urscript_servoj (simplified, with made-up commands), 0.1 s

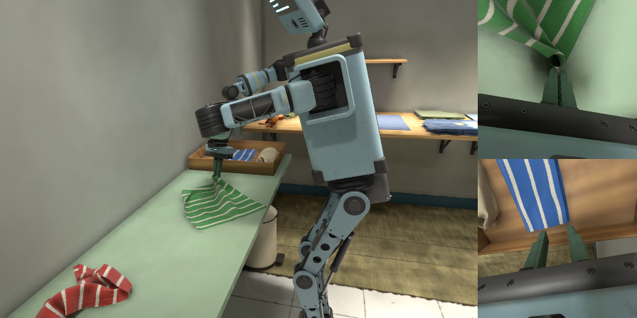R joints 109 53 -111 94 99 -76 -51, 467 -324 111, -14 6 -99, 99 -1 -14, 30. L joints 91 17 -101 95 69 -89 153, 433 80 37, 7 23 -97, 95 -32 -1, 2. Torso joints 485. Base. Camera -32 1307 548, 27 -91 -32, -96 -28 -3
right: servoj([1.9060, 0.9274, -1.9349, 1.6412, 1.7272, -1.3315, -0.8913])
right: rq_move(185)
left: servoj([1.5845, 0.2957, -1.7623, 1.6600, 1.1970, -1.5573, 2.6741])
left: rq_move(250)
set_torso([0.485])
set_base([0.000, 0.000, 0.0000])

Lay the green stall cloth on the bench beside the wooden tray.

left: servoj([1.5804, 0.2218, -1.7404, 1.5222, 1.2098, -1.5269, 2.5551])
left: rq_move(247)
